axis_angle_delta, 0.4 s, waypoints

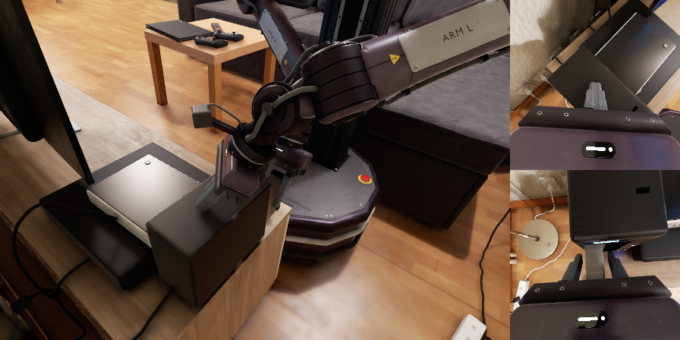R 391 66 101, 50 0 -86, 0 -100 0, 48. L 543 37 182, 35 -41 -84, -77 -64 0, 0. Camera 772 285 531, -64 -43 -64, -59 80 6

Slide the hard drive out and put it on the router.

right position: 0.1 0.0 0.0; rotation: -0.74 0.67 -0.03 0.1; gripper: 0.8
left position: 0.0 0.0 -0.6; rotation: 0.70 0.68 0.22 0.3; gripper: 0.0
